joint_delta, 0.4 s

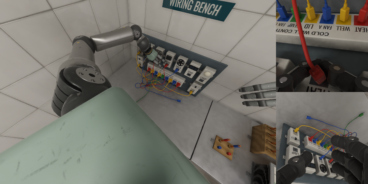R joints 130 41 -108 110 -58 36 22, 503 -72 1298, 5 44 -90, -87 46 18, 27, tips 0 -23 145, 23 21 146, 0 21 146, -23 21 146. L joints 46 74 -46 98 -58 -14 18, 617 442 1061, 56 -12 -82, -3 98 -17, 0, tips 0 4 140, 23 -78 145, 0 -5 145, -23 -81 144. Torso joints 860. Base. Camera 100 56 1573, 35 41 -84, 77 -64 0

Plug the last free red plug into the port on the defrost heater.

R500501500500500500500499t500500500i500500500m500500500r500500500 L492509500536499470537500t500502500i500500500m500499500r500500500 B500500500
